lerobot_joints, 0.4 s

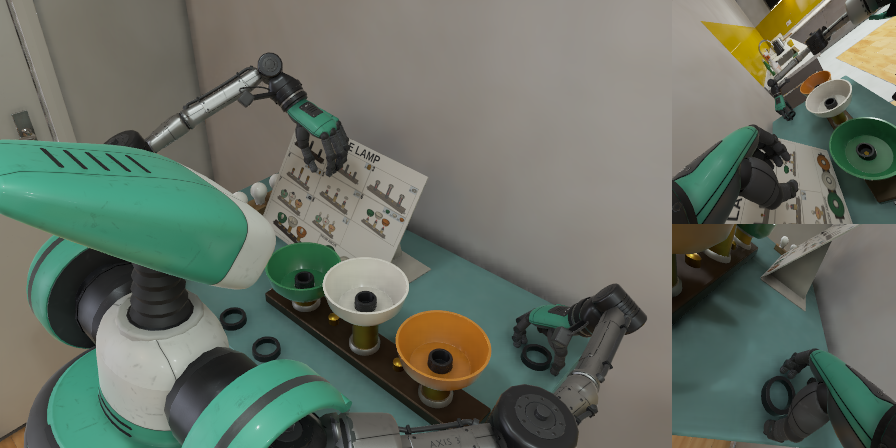R joints 86 38 -78 47 116 -74 -73, 635 -256 15, 0 0 -100, 26 97 0, 69, tips 15 5 125, 24 89 126, 6 89 126, -10 40 66, -21 39 59. L joints 109 55 -77 76 128 -86 -52, 539 228 273, 3 -15 -99, -17 97 -15, 27, tips 15 -25 125, 21 -68 125, 4 -67 125, -13 -68 122, -27 -71 109. Torso joints 225. Base. Camera -137 -504 823, 57 59 -57, 71 -70 -1
{"right_j1.pos": 86.4, "right_j2.pos": 37.9, "right_j3.pos": -78.5, "right_j4.pos": 46.6, "right_j5.pos": 115.7, "right_j6.pos": -73.8, "right_j7.pos": -73.3, "right_grip.pos": 72, "right_thumb_x.pos": 15.0, "right_thumb_y.pos": 5.0, "right_thumb_z.pos": 124.5, "right_index_x.pos": 24.2, "right_index_y.pos": 89.1, "right_index_z.pos": 125.8, "right_middle_x.pos": 6.1, "right_middle_y.pos": 89.4, "right_middle_z.pos": 125.5, "right_ring_x.pos": -9.7, "right_ring_y.pos": 40.4, "right_ring_z.pos": 65.7, "right_little_x.pos": -21.1, "right_little_y.pos": 39.1, "right_little_z.pos": 59.2, "left_j1.pos": 108.9, "left_j2.pos": 55.2, "left_j3.pos": -76.6, "left_j4.pos": 76.0, "left_j5.pos": 128.1, "left_j6.pos": -85.7, "left_j7.pos": -52.2, "left_grip.pos": 28, "left_thumb_x.pos": 15.2, "left_thumb_y.pos": -25.4, "left_thumb_z.pos": 124.5, "left_index_x.pos": 20.8, "left_index_y.pos": -67.9, "left_index_z.pos": 125.4, "left_middle_x.pos": 4.0, "left_middle_y.pos": -67.4, "left_middle_z.pos": 125.2, "left_ring_x.pos": -12.6, "left_ring_y.pos": -68.3, "left_ring_z.pos": 121.8, "left_little_x.pos": -27.3, "left_little_y.pos": -70.7, "left_little_z.pos": 109.1, "t1.pos": 225.1, "forward.pos": 0.0, "left.pos": 0.0, "turn_left.pos": 0.0}

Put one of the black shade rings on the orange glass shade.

{"right_j1.pos": 86.4, "right_j2.pos": 38.0, "right_j3.pos": -78.5, "right_j4.pos": 46.7, "right_j5.pos": 115.7, "right_j6.pos": -73.7, "right_j7.pos": -73.3, "right_grip.pos": 63, "right_thumb_x.pos": 15.0, "right_thumb_y.pos": 9.0, "right_thumb_z.pos": 124.5, "right_index_x.pos": 24.2, "right_index_y.pos": 86.1, "right_index_z.pos": 125.8, "right_middle_x.pos": 6.1, "right_middle_y.pos": 84.4, "right_middle_z.pos": 125.5, "right_ring_x.pos": -9.7, "right_ring_y.pos": 40.5, "right_ring_z.pos": 65.5, "right_little_x.pos": -20.5, "right_little_y.pos": 38.3, "right_little_z.pos": 59.6, "left_j1.pos": 108.9, "left_j2.pos": 55.2, "left_j3.pos": -76.6, "left_j4.pos": 76.0, "left_j5.pos": 128.1, "left_j6.pos": -85.7, "left_j7.pos": -52.2, "left_grip.pos": 28, "left_thumb_x.pos": 15.3, "left_thumb_y.pos": -25.3, "left_thumb_z.pos": 124.4, "left_index_x.pos": 20.8, "left_index_y.pos": -68.6, "left_index_z.pos": 125.4, "left_middle_x.pos": 3.5, "left_middle_y.pos": -67.5, "left_middle_z.pos": 125.4, "left_ring_x.pos": -12.6, "left_ring_y.pos": -68.9, "left_ring_z.pos": 121.6, "left_little_x.pos": -27.3, "left_little_y.pos": -70.5, "left_little_z.pos": 109.1, "t1.pos": 225.1, "forward.pos": 0.0, "left.pos": 0.0, "turn_left.pos": 0.0}
